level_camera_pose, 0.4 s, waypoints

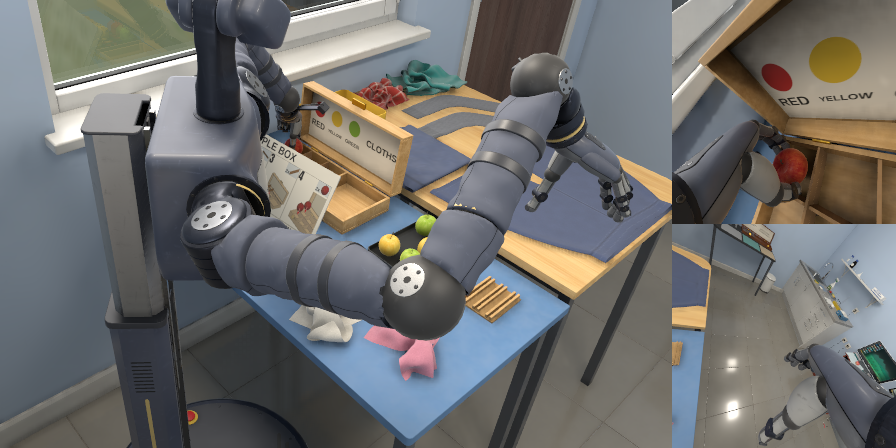R 380 525 777, 0 100 0, 100 0 9, 96, tips 15 -12 123, 21 106 124, 4 106 125, -13 107 122, -28 104 102. L -57 993 1712, 0 100 0, -5 0 -100, 48, tips 15 -14 125, 23 -77 126, 6 -76 125, -10 -43 56, -22 -42 51. Base. Camera 1061, 4 60 80, 100 -7 0
R595631444500600500600500509096t500500500i500500500m500500500r500500500l500500500 L486748678500600500495500400048t500500500i500500500m500500500r500500500l500500500 B500500500

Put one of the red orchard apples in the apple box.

L486750678500600500495500400033t501488499i500506499m500506499
